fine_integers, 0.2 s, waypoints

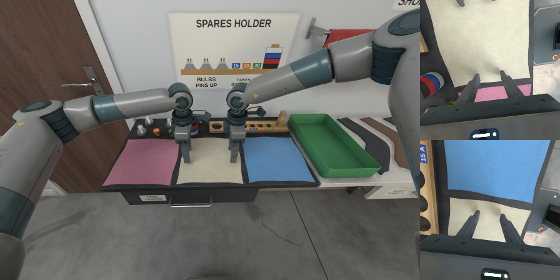R 599 -92 829, 0 0 -100, -100 -2 0, 60. L 598 94 829, 0 0 -100, -100 -1 0, 60. Base. Head 0 42. Camera 140 0 1325, 74 0 -67, 0 -100 0
59949,-9218,82934,22371,-22031,11,5988,59758,9417,82892,-22298,22117,14,5992,0,0,0,16,7342

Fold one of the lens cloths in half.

59949,-9218,82734,22369,-22033,8,5988,59755,9393,82828,-22297,22116,16,5908,-51,-31,-2,13,7341
